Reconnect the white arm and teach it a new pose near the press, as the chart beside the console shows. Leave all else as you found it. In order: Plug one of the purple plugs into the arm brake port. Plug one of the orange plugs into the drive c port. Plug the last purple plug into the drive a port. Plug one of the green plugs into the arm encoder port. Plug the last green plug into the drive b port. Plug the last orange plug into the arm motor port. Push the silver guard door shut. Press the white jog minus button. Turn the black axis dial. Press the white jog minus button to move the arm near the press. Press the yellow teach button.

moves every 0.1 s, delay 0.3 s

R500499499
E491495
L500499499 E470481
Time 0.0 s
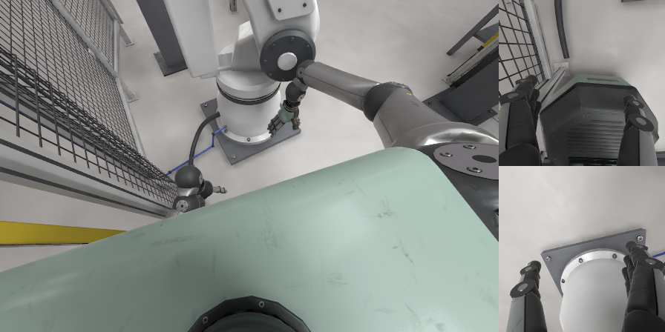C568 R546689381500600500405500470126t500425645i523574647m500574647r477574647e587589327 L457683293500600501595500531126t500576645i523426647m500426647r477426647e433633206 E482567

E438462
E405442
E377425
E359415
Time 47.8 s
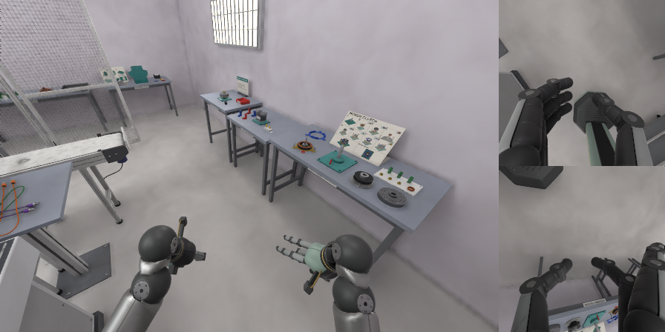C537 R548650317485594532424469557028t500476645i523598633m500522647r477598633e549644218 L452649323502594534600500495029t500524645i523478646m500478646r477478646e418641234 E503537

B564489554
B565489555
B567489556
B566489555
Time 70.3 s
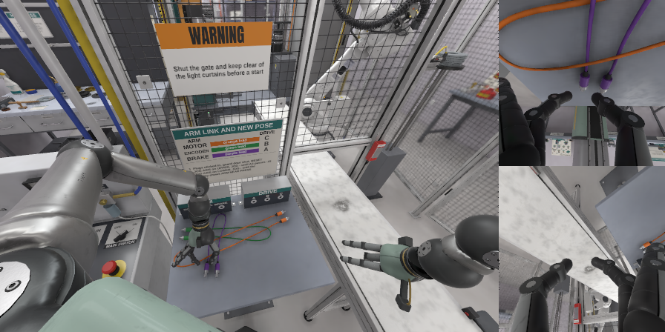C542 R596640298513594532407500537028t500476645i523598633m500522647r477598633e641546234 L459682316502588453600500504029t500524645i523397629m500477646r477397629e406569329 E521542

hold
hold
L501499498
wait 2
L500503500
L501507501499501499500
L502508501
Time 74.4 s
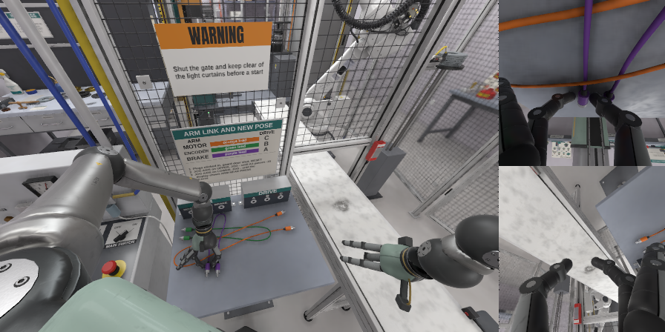C542 R596640298512594532407500537028t500476645i523598633m500522647r477598633e641546234 L460691317502588453600499503019t500520645i523397629m500483646r477397629e410575331 E521542

L498502499t500489495i500502501m500516493r500502501
Lt500479490i500504504m500530483r500504504
L498500499t500472485i500506505m500539475r500506505
L498493499i500506505m500537476r500506505
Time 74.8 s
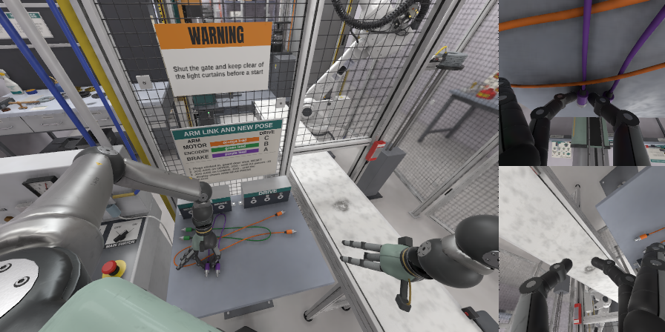C542 R596640298512594532407500537028t500476645i523598633m500522647r477598633e641546234 L461691317502588453600499503015t500518645i523397629m500485647r477397629e410575331 E521542

L499485499t500475488i500506505m500534479r500506505
L500477499t500481492i500506505m500527486r500506505
L500473498t500487495i500507505m500519492r500507505
L500482499t500488495i500506504m500517492r500506504
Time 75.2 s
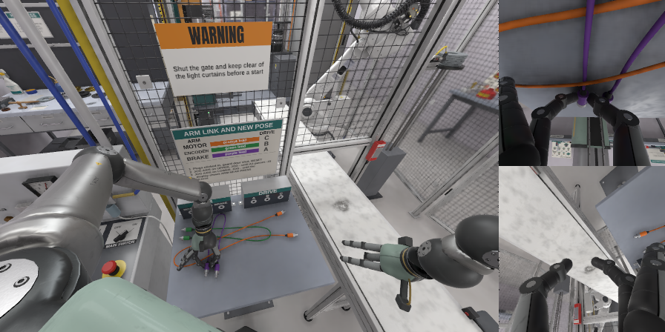C542 R596640298513594532407500537028t500476645i523598633m500522647r477598633e641546234 L460690317502588453600500503010t500516644i523403634m500488645r477403634e410574330 E521542

Lm500518492
L500499499i500503502r500503502
hold
hold
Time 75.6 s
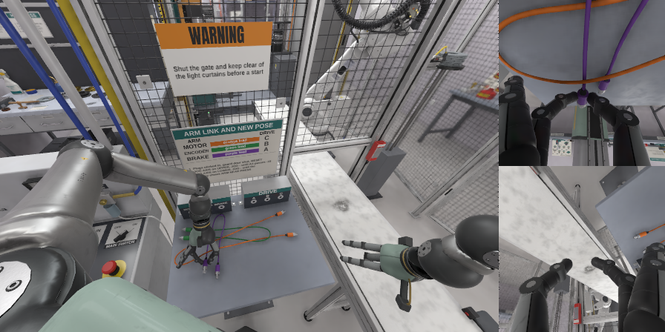C542 R596639298513594532407500537028t500476645i523598633m500522647r477598633e641546234 L460681317502589454600500503011t500516644i523410640m500487646r477410640e406569329 E521542

hold
hold
hold
hold
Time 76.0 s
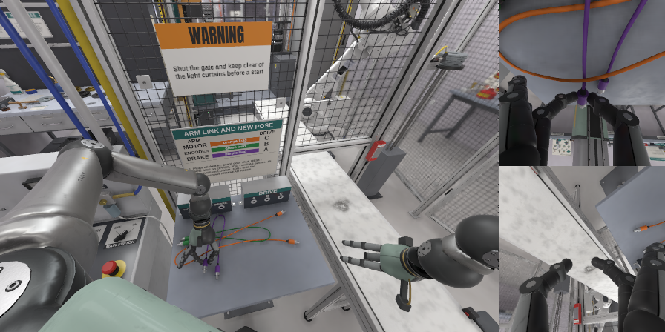C542 R596640298513594532407500537028t500476645i523598633m500522647r477598633e641546234 L460681317502588453600500503011t500516644i523413641m500487646r477413641e406569329 E521542

hold
hold
hold
L500499499
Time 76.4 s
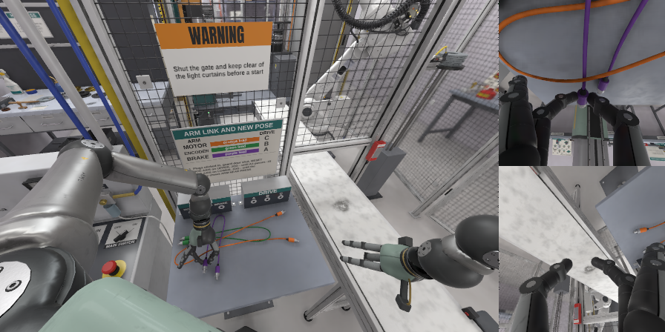C542 R596640298513594532407500537028t500476645i523598633m500522647r477598633e641546234 L460681317502588453600500503011t500516644i523413641m500487646r477413641e406569330 E521542

L500494502500498500500
L502487505500494500500
L503479508500489500500
L504473511500485500500
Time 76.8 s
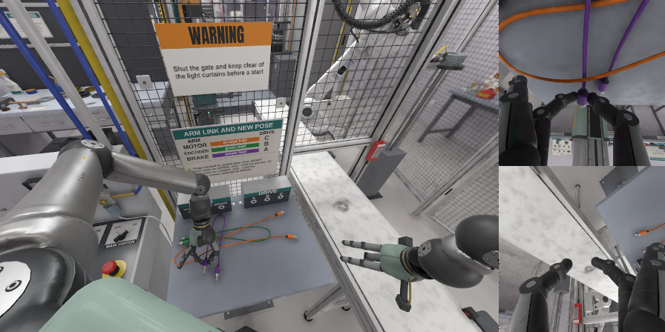C542 R596640298513594532407500537028t500476645i523598633m500522647r477598633e641546234 L460681317502588453600500503011t500516644i523413641m500487646r477413641e406569329 E521542

L504478510501483500500
L503486508500482500500
L502493506500481500500
L502498506500481500500
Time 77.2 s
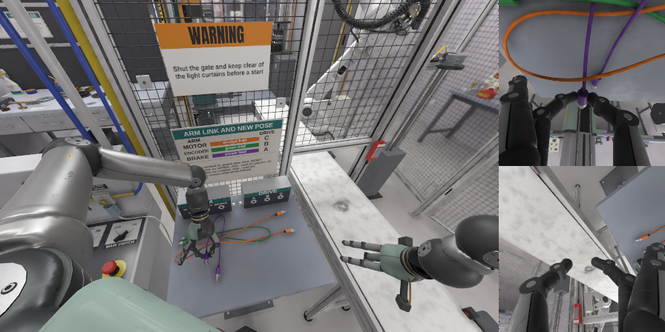C542 R596640298513594532407500537028t500476645i523598633m500522647r477598633e641546234 L462673321509588454598500519011t500516644i523413641m500487646r477413642e401566327 E521542

L501500505500481501500
L502500505501481500500
L502500504501481500500
L502500503500481500500
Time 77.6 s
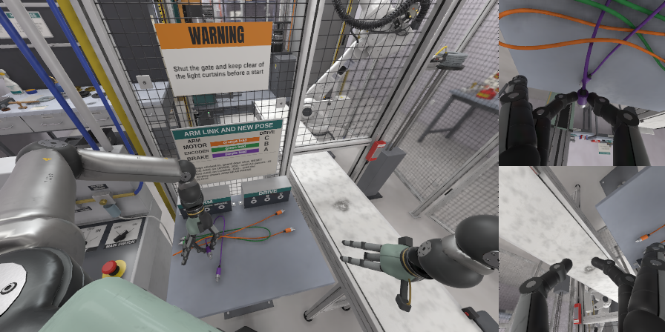C542 R596640298513594532407500537028t500476645i523598633m500522647r477598633e641546234 L463669324521588458589500545011t500516644i523413641m500487646r477413642e394565322 E521542

L501500504500481500500
L502500504501481500500
L502500504501481500500
L502500505501481500500e492497492
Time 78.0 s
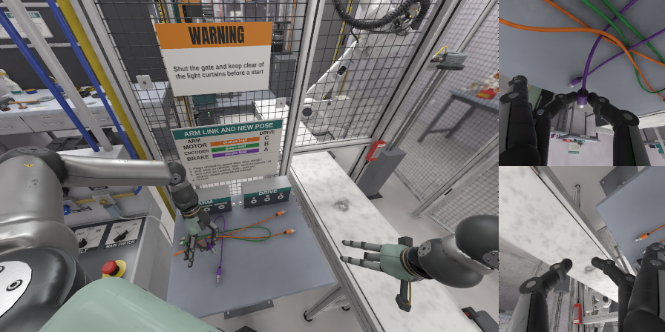C542 R596640298513594532407500537028t500476645i523598633m500522647r477598633e641546234 L464669327531589466573501568011t500516644i523413641m500487646r477413642e388565317 E521542

L502500504500481500500
L503500504500481500500
L502500503500482501500
L502499504501482501500
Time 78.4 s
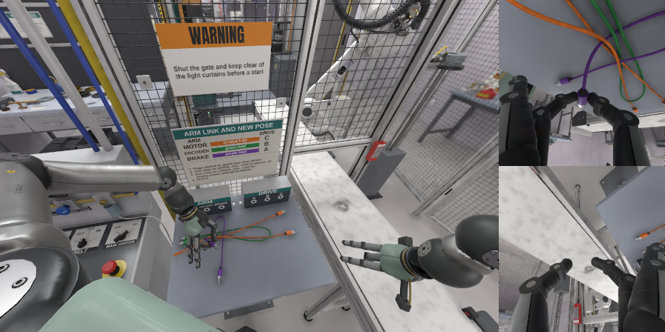C542 R596640298513594532407500537028t500476645i523598633m500522647r477598633e641546234 L465670329539589477551500586011t500516644i523413642m500487646r477413642e383565312 E521542

L502499504501481500500
L502500504501481500500
L503500504501481500500
L502500504500481500500
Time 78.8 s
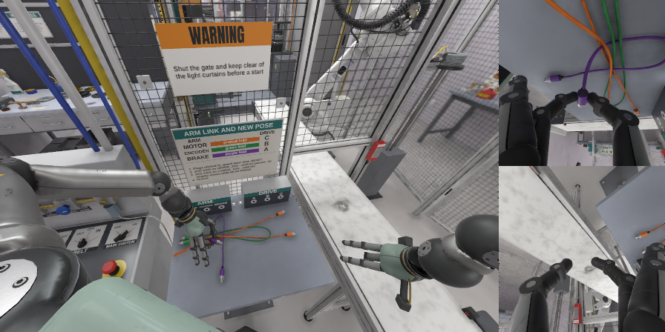C542 R596639298513594532407500537028t500476645i523598633m500522647r477598633e641546234 L466670332543589488525501597011t500516644i523413642m500487646r477413642e380565308 E521542

L503500504500481500500
L503500504500482501500
L503499504501482501500
L503499504501481500500
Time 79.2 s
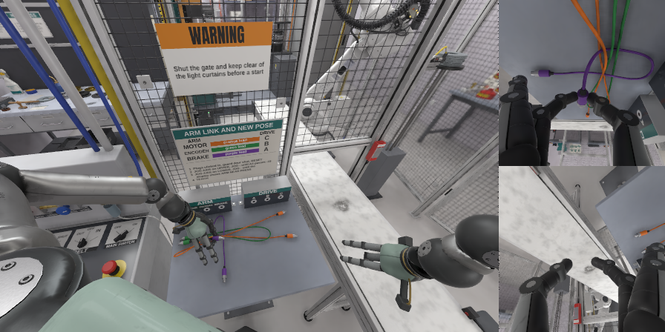C542 R596639299513594532407500537028t500476645i523598633m500522647r477598633e641546234 L467670335545589502495500600011t500516644i523413642m500487646r477413642e378565305 E521542

L503500504500481500500
L503500505500481500500
L503500505500481501500
L503500504500482501500
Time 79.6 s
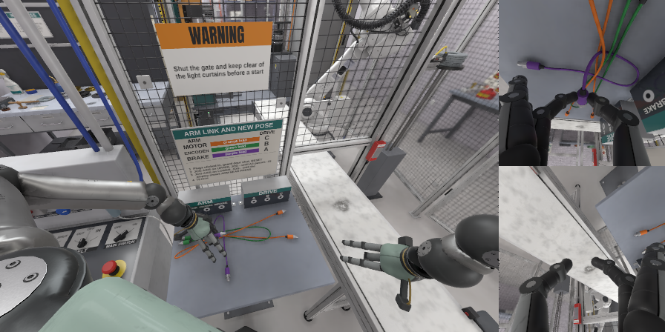C542 R596639299513594532407500537028t500476645i523598633m500522647r477598633e641546234 L469670337542590514468500595011t500516644i523413642m500487646r477413642e378566304 E521542

L503500504500482500500
L503500505500481500500e509503511
L503500505501481501500e510504513
L503499505501482501500t500487495m500521490e512505513
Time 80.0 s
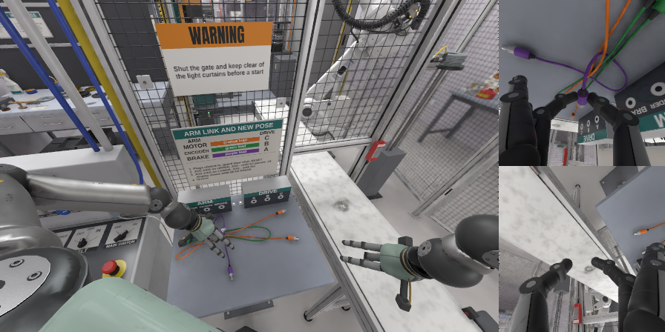C542 R596639299513594532407500537028t500476645i523598633m500522647r477598633e641546234 L470671340536590525443500582011t500516644i523413642m500487646r477413642e379567306 E521542

L503500504500482500500m500519491e513504514
L504500504500481500500t500488495e516506516
L503500505500481501500t500485494m500523489
L504499505500481501500t500482492m500527485
